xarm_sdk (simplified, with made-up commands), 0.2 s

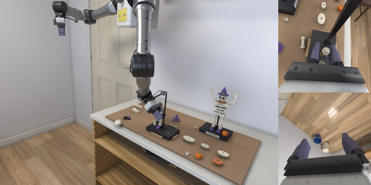R 448 -304 1320, 0 0 -100, 0 100 0, 94. L -75 314 906, -39 68 -62, 87 50 0, 28. Base. Camera 385 1177 1366, -33 -89 -32, -94 33 5
right.set_servo_cartesian([448.3, -304.3, 1320.5, -180.0, 0.0, -179.9])
right.set_gripper_position(850)
left.set_servo_cartesian([-74.5, 314.5, 905.5, -179.8, -52.0, 119.6])
left.set_gripper_position(256)
base.move(0.0, 0.0, 0.0)

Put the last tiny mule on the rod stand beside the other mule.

left.set_servo_cartesian([-74.3, 314.4, 905.7, -179.8, -52.0, 119.6])
